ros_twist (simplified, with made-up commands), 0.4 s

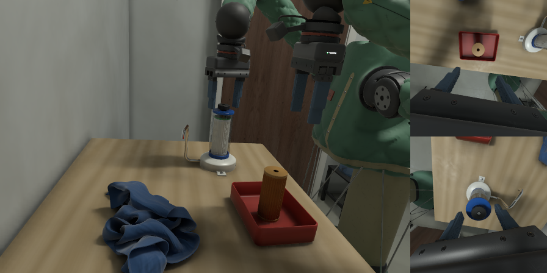R 632 328 183, 0 0 -100, 87 50 0, 70. L 511 569 231, 0 0 -100, -1 -100 0, 81. Base. Camera 728 1070 339, -7 -94 -32, -100 4 8

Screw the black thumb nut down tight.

right_twist: {linear: {x: -0.008, y: -0.011, z: 0.107}, angular: {x: 0.00, y: 0.00, z: 0.11}}
right_gripper: {position: 0.070}
left_twist: {linear: {x: 0.000, y: 0.000, z: 0.000}, angular: {x: 0.00, y: 0.00, z: 0.00}}
left_gripper: {position: 0.081}
cmd_vel: {linear: {x: 0.000, y: 0.000}, angular: {z: 0.000}}
